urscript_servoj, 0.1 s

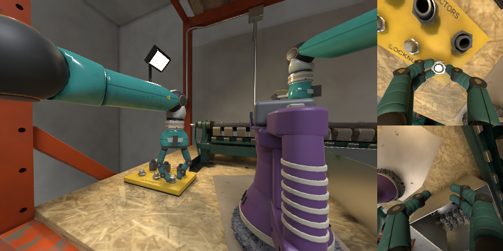R joints 104 56 -83 49 103 -97 70, 598 -338 1082, 0 0 -100, 58 -82 0, 38, tips 0 -28 145, 12 27 147, -12 27 146. L joints 96 21 -71 41 -94 90 -40, 605 54 942, 1 3 -100, 18 -98 -2, 19, tips 0 18 145, 12 -19 147, -12 -17 146. Torso joints 480. Base. Camera 198 1 1106, 100 1 -1, 1 -100 0
servoj([1.8206, 0.9809, -1.4556, 0.8535, 1.8045, -1.6888, 1.2165]) # right
rq_move(178) # right
set_thumb([0.000, -0.028, 0.145]) # right
set_index([0.012, 0.027, 0.147]) # right
set_middle([-0.012, 0.027, 0.146]) # right
servoj([1.6722, 0.3579, -1.2459, 0.7175, -1.6437, 1.5645, -0.6966]) # left
rq_move(216) # left
set_thumb([0.000, 0.018, 0.145]) # left
set_index([0.012, -0.019, 0.147]) # left
set_middle([-0.012, -0.017, 0.146]) # left
set_torso([0.480])
set_base([0.000, 0.000, 0.0000])

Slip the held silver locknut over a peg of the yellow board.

servoj([1.6654, 0.3545, -1.2485, 0.7150, -1.6466, 1.5569, -0.6969]) # left
rq_move(246) # left
set_thumb([0.000, 0.013, 0.144]) # left
set_index([0.012, -0.013, 0.145]) # left
set_middle([-0.012, -0.015, 0.145]) # left
